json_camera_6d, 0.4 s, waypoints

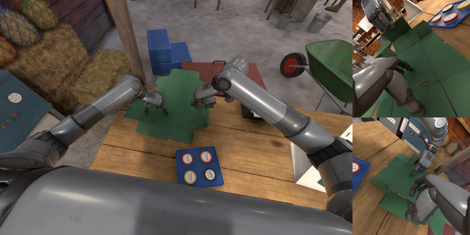R 124 -50 634, 17 55 82, -95 -14 29, 8, tips 17 28 107, 25 61 109, 6 44 75, -13 40 66. L -102 -35 745, 3 52 86, -100 3 1, 68, tips 17 13 121, 28 -99 125, 6 -44 75, -13 -40 67. Base. Head 9 59. Camera 635, 0 -52 -86
{"right": {"position": [0.124, -0.050, 0.634], "rotation": [-0.273, 0.826, -0.493, -0.947, -0.141, 0.288], "gripper": 0.008, "thumb": [0.017, 0.028, 0.107], "index": [0.025, 0.061, 0.109], "middle": [0.006, 0.044, 0.075], "ring": [-0.013, 0.040, 0.066]}, "left": {"position": [-0.102, -0.035, 0.745], "rotation": [0.021, 0.855, -0.517, -0.999, 0.031, 0.011], "gripper": 0.068, "thumb": [0.017, 0.013, 0.121], "index": [0.028, -0.099, 0.125], "middle": [0.006, -0.044, 0.075], "ring": [-0.013, -0.040, 0.067]}, "base": [0.000, 0.000, 0.000], "head": [0.153, 1.030]}

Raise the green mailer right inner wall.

{"right": {"position": [0.123, -0.051, 0.638], "rotation": [-0.273, 0.825, -0.496, -0.947, -0.140, 0.288], "gripper": 0.007, "thumb": [0.017, 0.028, 0.108], "index": [0.025, 0.061, 0.109], "middle": [0.006, 0.044, 0.074], "ring": [-0.013, 0.041, 0.066]}, "left": {"position": [-0.103, -0.026, 0.755], "rotation": [0.019, 0.852, -0.524, -1.000, 0.028, 0.008], "gripper": 0.053, "thumb": [0.017, 0.008, 0.122], "index": [0.027, -0.090, 0.127], "middle": [0.006, -0.043, 0.075], "ring": [-0.013, -0.040, 0.067]}, "base": [0.000, 0.000, 0.000], "head": [0.153, 1.030]}
